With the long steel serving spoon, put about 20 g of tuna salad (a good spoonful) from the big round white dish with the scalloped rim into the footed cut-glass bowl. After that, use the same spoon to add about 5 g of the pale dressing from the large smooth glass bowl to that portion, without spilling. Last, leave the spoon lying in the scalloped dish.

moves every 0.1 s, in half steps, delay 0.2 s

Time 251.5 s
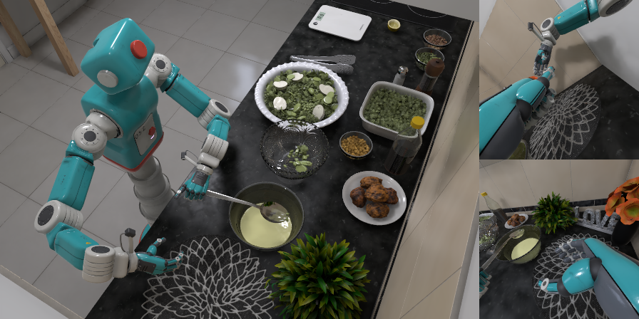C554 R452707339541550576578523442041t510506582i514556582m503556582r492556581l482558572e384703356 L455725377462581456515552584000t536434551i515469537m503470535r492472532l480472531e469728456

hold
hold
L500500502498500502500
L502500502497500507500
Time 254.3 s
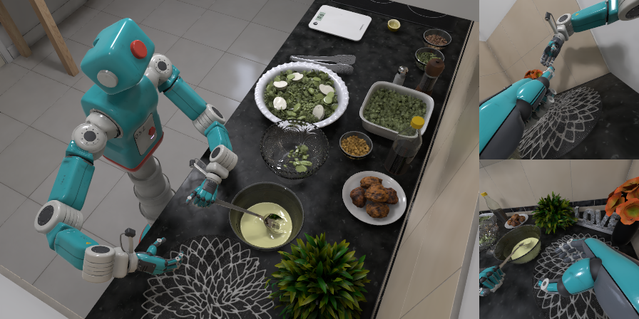C554 R452707339541550576578523442041t510506582i514556582m503556582r492556581l482558572e384703356 L458731375447569450499559581000t536434551i515469537m503470535r492472532l480472531e465734456

hold
hold
hold
hold
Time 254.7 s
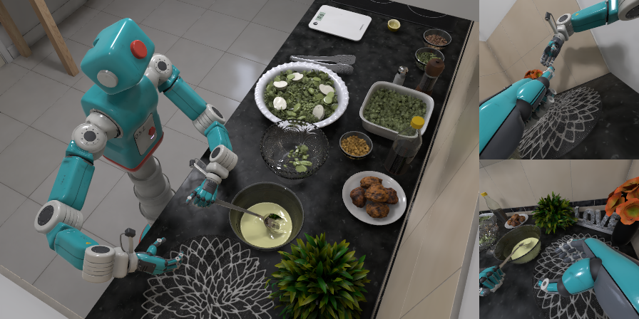C554 R452707339541550576578523442041t510506582i514556582m503556582r492556581l482558572e384703356 L458731375447569450499559581000t536434551i515469537m503470535r492472532l480472531e465734456

L505534503493500452500
L513566503487500407500
L519570504488502402500
L523552503495502425500
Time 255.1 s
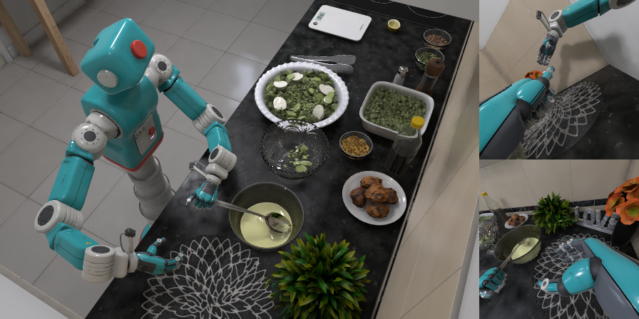C554 R452707339541550576578523442041t510506582i514556582m503556582r492556581l482558572e384703356 L460736375463577448512560579000t536434551i515469537m503470535r492472532l480472531e465734457

L509510502500500465500
L493472504502500498500
L481464506502500510500
L479476509502500508500
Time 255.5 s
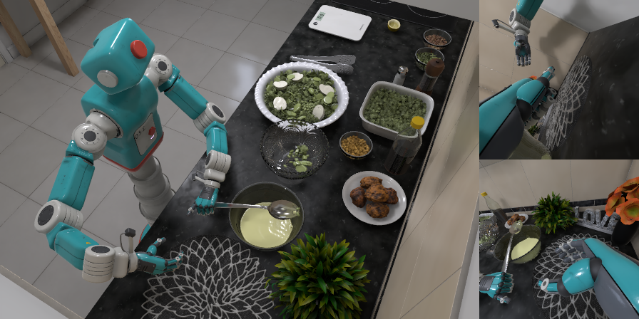C554 R452707339541550576578523442041t510506582i514556582m503556582r492556581l482558572e384703356 L464744375496584445536552577000t536434551i515469537m503470535r492472532l480472531e465735459

L479488509
L481494506
L487498505
L493498504
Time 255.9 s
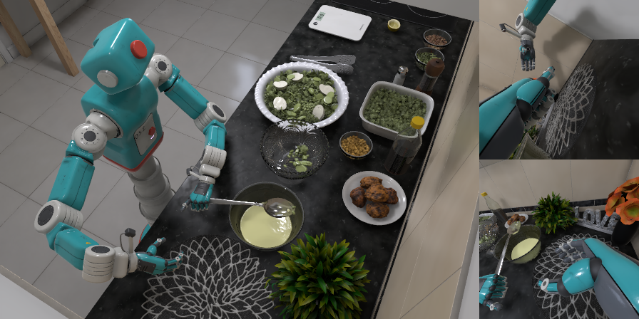C554 R452707339541550576578523442041t510506582i514556582m503556582r492556581l482558572e384703356 L460739376492584446534553578000t536434551i515469537m503470535r492472532l480472531e466734459

hold
hold
hold
L499498504
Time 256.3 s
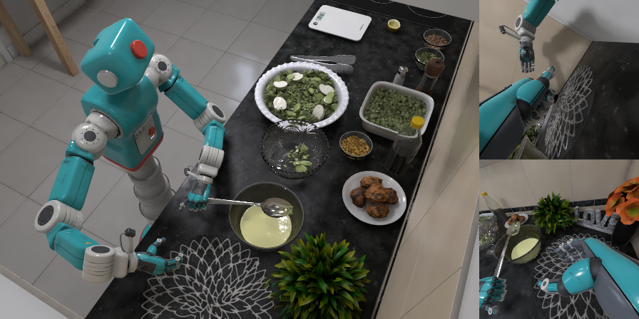C554 R452707339541550576578523442041t510506582i514556582m503556582r492556581l482558572e384703356 L459739376492584446534553578000t536434551i515469537m503470535r492472532l480472531e465735459

hold
hold
hold
hold
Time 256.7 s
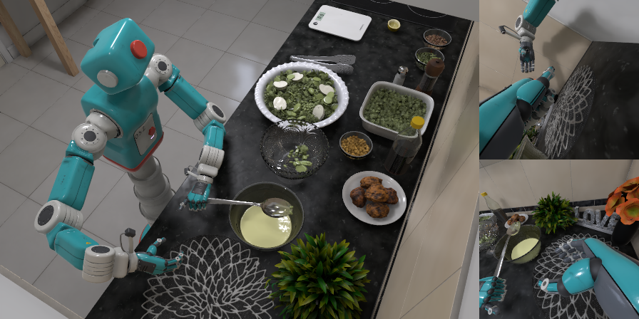C554 R452707339541550576578523442041t510506582i514556582m503556582r492556581l482558572e384703356 L459739376492584446534553578000t536434551i515469537m503470535r492472532l480472531e465735459

hold
hold
hold
hold
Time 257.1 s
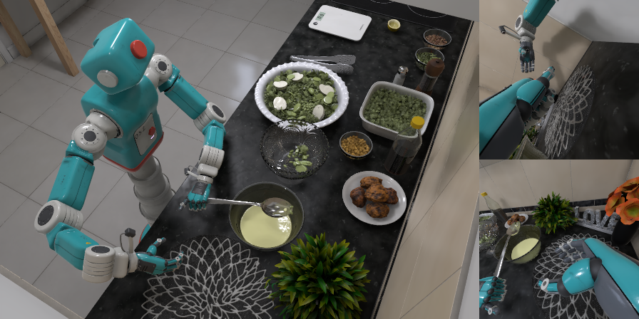C554 R452707339541550576578523442041t510506582i514556582m503556582r492556581l482558572e384703356 L459739376492584446534553578000t536434551i515469537m503470535r492472532l480472531e465735459

hold
hold
hold
hold
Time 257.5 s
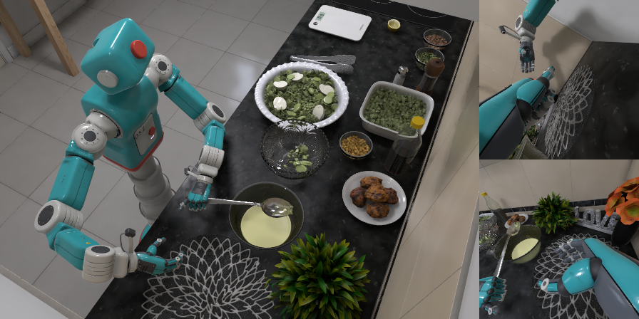C554 R452707339541550576578523442041t510506582i514556582m503556582r492556581l482558572e384703356 L459739376492584446534553578000t536434551i515469537m503470535r492472532l480472531e465735459

hold
hold
hold
hold
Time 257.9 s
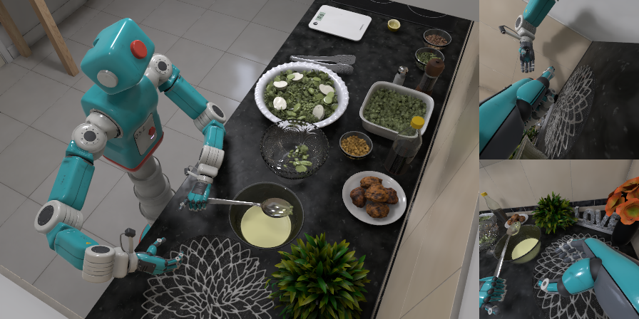C554 R452707339541550576578523442041t510506582i514556582m503556582r492556581l482558572e384703356 L459739376492584446534553578000t536434551i515469537m503470535r492472532l480472531e465735459

hold
hold
hold
hold
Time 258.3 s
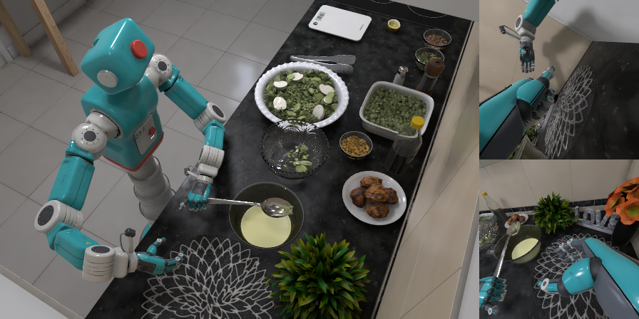C554 R452707339541550576578523442041t510506582i514556582m503556582r492556581l482558572e384703356 L459739376492584446534553578000t536434551i515469537m503470535r492472532l480472531e465735459

hold
hold
hold
hold
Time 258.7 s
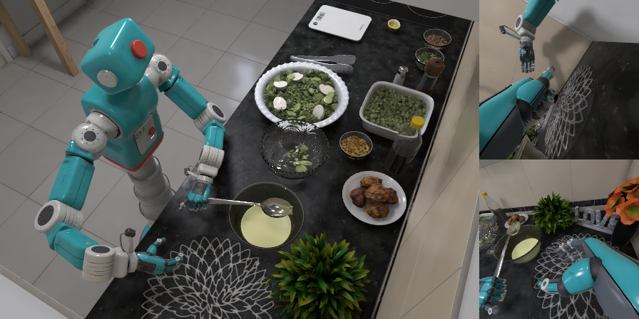C554 R452707339541550576578523442041t510506582i514556582m503556582r492556581l482558572e384703356 L459739376492584446534553578000t536434551i515469537m503470535r492472532l480472531e465735459

hold
hold
hold
hold
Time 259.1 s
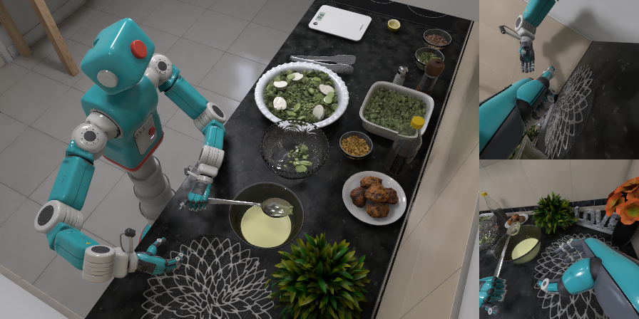C554 R452707339541550576578523442041t510506582i514556582m503556582r492556581l482558572e384703356 L459739376492584446534553578000t536434551i515469537m503470535r492472532l480472531e465735459

hold
hold
hold
hold
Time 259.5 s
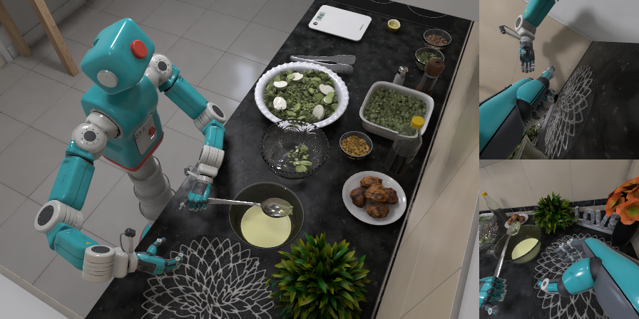C554 R452707339541550576578523442041t510506582i514556582m503556582r492556581l482558572e384703356 L459739376492584446534553578000t536434551i515469537m503470535r492472532l480472531e465735459

hold
hold
hold
hold
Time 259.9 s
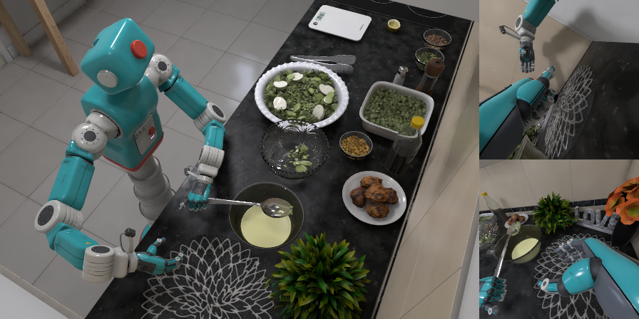C554 R452707339541550576578523442041t510506582i514556582m503556582r492556581l482558572e384703356 L459739376492584446534553578000t536434551i515469537m503470535r492472532l480472531e465735459

hold
hold
hold
hold
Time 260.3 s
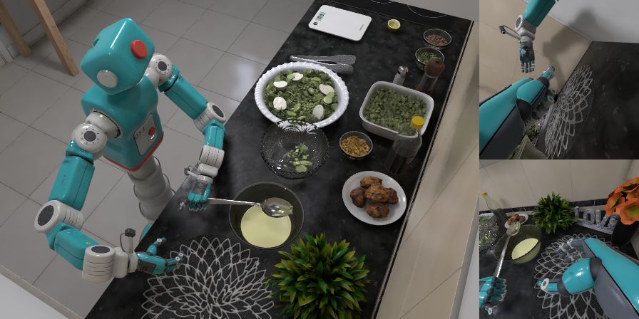C554 R452707339541550576578523442041t510506582i514556582m503556582r492556581l482558572e384703356 L459739376492584446534553578000t536434551i515469537m503470535r492472532l480472531e465735459

hold
hold
hold
hold
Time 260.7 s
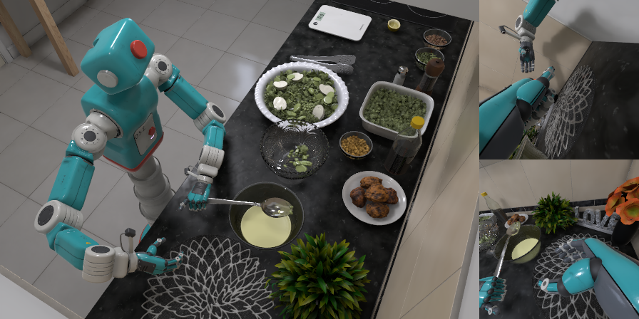C554 R452707339541550576578523442041t510506582i514556582m503556582r492556581l482558572e384703356 L459739376492584446534553578000t536434551i515469537m503470535r492472532l480472531e465735459

hold
hold
hold
hold
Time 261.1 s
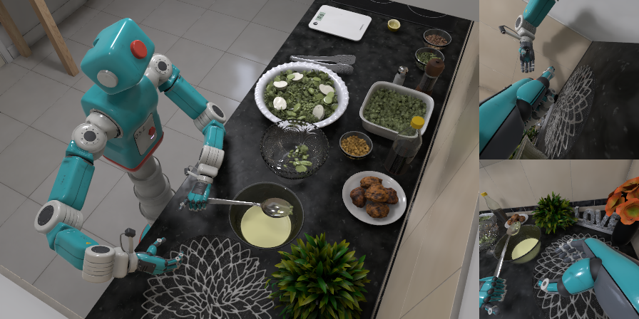C554 R452707339541550576578523442041t510506582i514556582m503556582r492556581l482558572e384703356 L459739376492584446534553578000t536434551i515469537m503470535r492472532l480472531e465735459

hold
hold
hold
hold
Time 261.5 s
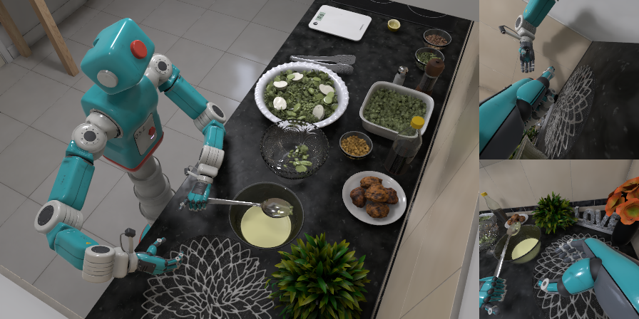C554 R452707339541550576578523442041t510506582i514556582m503556582r492556581l482558572e384703356 L459739376492584446534553578000t536434551i515469537m503470535r492472532l480472531e465735459

hold
hold
hold
hold
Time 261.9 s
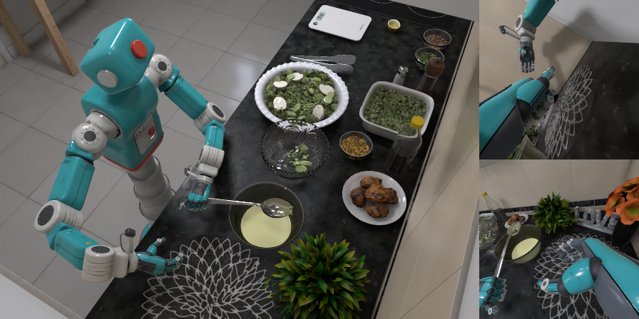C554 R452707339541550576578523442041t510506582i514556582m503556582r492556581l482558572e384703356 L459739376492584446534553578000t536434551i515469537m503470535r492472532l480472531e465735459

hold
hold
hold
L491476504503500524500
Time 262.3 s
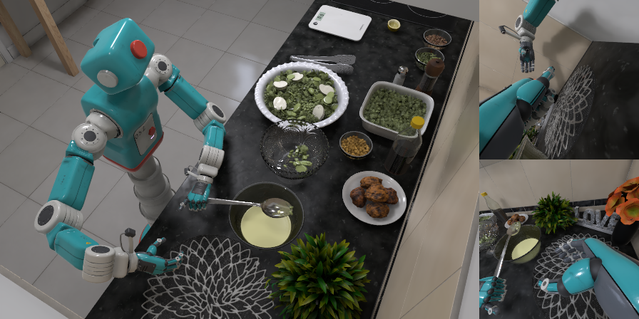C554 R452707339541550576578523442041t510506582i514556582m503556582r492556581l482558572e384703356 L459739376492584446534553578000t536434551i515469537m503470535r492472532l480472531e465735459

L485456506509500547500
L491452504511500559500
L501460504511500557500
L509480502506500546500
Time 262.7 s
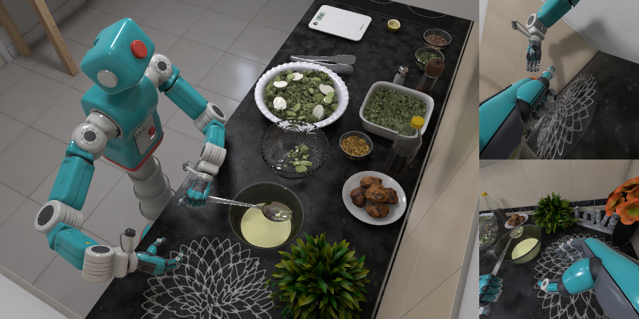C554 R452707339541550576578523442041t510506582i514556582m503556582r492556581l482558572e384703356 L457734376474582449522556580000t536434551i515469537m503470535r492472532l480472531e465734458

L509498502505500530500
L505510503504500516500
L501512504
L498508502
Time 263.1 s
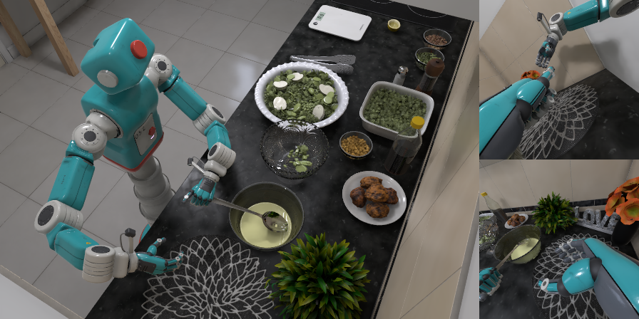C554 R452707339541550576578523442041t510506582i514556582m503556582r492556581l482558572e384703356 L458731376450573454505556583000t536434551i515469537m503470535r492472532l480472531e465733456

hold
hold
L499498504
hold
